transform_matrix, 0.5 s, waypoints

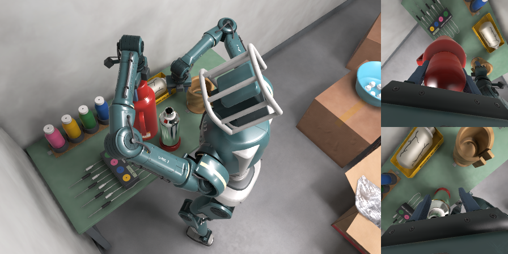R 377 -176 349, 15 -19 -97, -77 -63 0, 66. L 394 77 608, 0 1 -100, 27 -96 -1, 70. Base. Camera -72 590 1444, 23 -48 -85, -87 -49 5
right matrix: 0.615 -0.774 0.148 0.377 -0.751 -0.633 -0.188 -0.176 0.239 0.004 -0.971 0.349; gripper: 0.066
left matrix: 0.963 0.270 -0.001 0.394 0.270 -0.963 0.006 0.077 0.001 -0.006 -1.000 0.608; gripper: 0.070
base: 0.000 0.000 0.000

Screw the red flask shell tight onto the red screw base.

right matrix: 0.625 -0.778 0.057 0.400 -0.774 -0.628 -0.077 -0.288 0.096 0.004 -0.995 0.352
left matrix: 0.764 0.645 0.007 0.379 0.645 -0.764 0.000 -0.036 0.005 0.004 -1.000 0.609; gripper: 0.060
